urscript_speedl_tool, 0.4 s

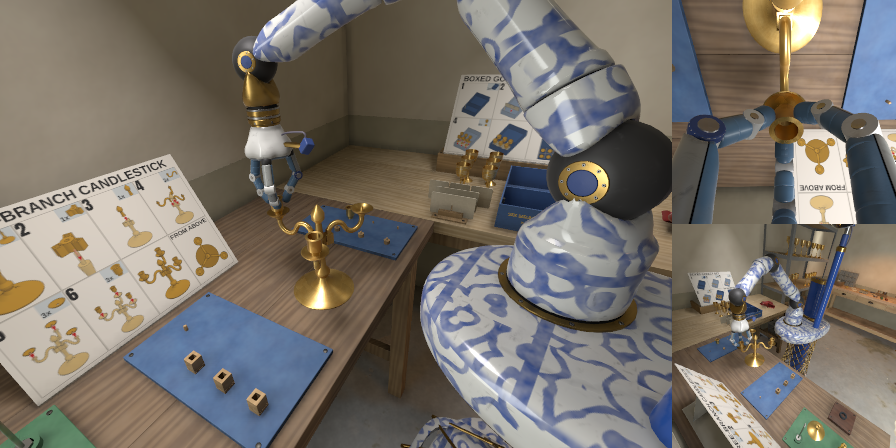R -134 274 592, 1 100 -3, -87 -1 -50, 23, tips 0 -17 146, 18 8 146, -18 11 146. Base. Camera 1274, -2 50 87, 100 5 0

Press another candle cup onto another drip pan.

speedl(in_tool([-0.044, -0.081, -0.057, 0.00, -0.03, 0.00]), a=5)
rq_move(158)
set_thumb([0.000, -0.041, 0.001])
set_index([0.028, 0.023, 0.002])
set_middle([-0.036, 0.018, 0.002])
set_base([0.000, 0.000, 0.000])
